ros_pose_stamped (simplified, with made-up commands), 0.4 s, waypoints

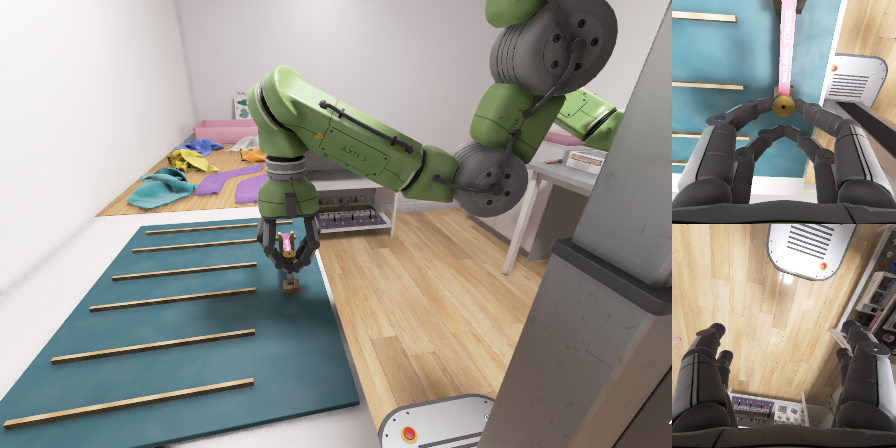R 332 -71 136, 0 0 -100, -28 96 0, 126, tips 18 -74 147, 18 74 147, -18 74 147, -18 -74 147. L 133 435 83, 0 0 -100, 5 -100 0, 17, tips 18 15 146, 18 -17 146, -18 -4 146, -18 6 146. Base. Camera -317 451 370, 88 -18 -44, -19 -98 2
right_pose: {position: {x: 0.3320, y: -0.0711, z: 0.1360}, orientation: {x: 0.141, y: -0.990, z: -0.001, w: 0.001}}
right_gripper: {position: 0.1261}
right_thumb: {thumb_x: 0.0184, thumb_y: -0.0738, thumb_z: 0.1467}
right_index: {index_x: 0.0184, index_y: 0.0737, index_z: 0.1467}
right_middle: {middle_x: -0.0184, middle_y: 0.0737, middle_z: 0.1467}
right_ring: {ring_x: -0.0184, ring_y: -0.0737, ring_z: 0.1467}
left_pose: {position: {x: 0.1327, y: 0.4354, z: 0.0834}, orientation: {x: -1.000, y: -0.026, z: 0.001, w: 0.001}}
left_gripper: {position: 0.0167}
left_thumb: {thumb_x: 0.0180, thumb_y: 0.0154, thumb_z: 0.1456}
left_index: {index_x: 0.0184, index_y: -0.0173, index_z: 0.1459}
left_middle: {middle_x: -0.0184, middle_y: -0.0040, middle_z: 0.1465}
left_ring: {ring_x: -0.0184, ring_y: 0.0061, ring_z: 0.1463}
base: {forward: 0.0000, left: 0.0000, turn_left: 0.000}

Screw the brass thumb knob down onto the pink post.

right_pose: {position: {x: 0.3321, y: -0.0710, z: 0.1360}, orientation: {x: 0.141, y: -0.990, z: -0.001, w: 0.001}}
left_pose: {position: {x: 0.1370, y: 0.4484, z: 0.0829}, orientation: {x: -0.938, y: 0.348, z: 0.001, w: 0.001}}
left_gripper: {position: 0.0021}
left_thumb: {thumb_x: 0.0180, thumb_y: 0.0010, thumb_z: 0.1394}
left_index: {index_x: 0.0184, index_y: 0.0040, index_z: 0.1367}
left_middle: {middle_x: -0.0184, middle_y: 0.0187, middle_z: 0.1328}
left_ring: {ring_x: -0.0184, ring_y: -0.0166, ring_z: 0.1337}
base: {forward: -0.0002, left: 0.0000, turn_left: -0.001}
